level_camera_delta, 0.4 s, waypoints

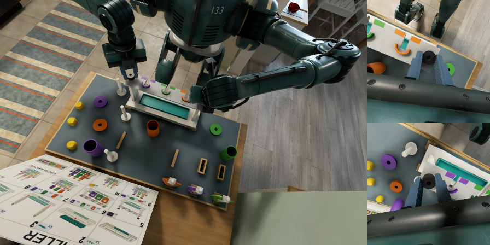R -115 482 375, 0 100 0, 93 0 36, 25. L 133 480 294, 3 90 44, 100 0 -9, 24. Base. Camera 1416, 13 91 39, 99 -14 0

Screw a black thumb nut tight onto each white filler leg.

R500507500500500500476 L500507500500500500476 B500500500
